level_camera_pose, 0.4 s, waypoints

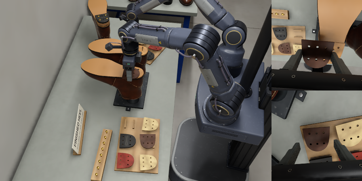R -27 1130 1280, 0 100 0, 63 0 78, 82. L -31 928 868, 0 100 0, 15 0 99, 70. Base. Camera 1189, -1 77 63, 100 1 0
R493783570500600500563500578082 L492732467500600500515500599070 B500500500

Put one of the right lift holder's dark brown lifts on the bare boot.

R494789570499600500563500577082 L495733473500600500515500599060
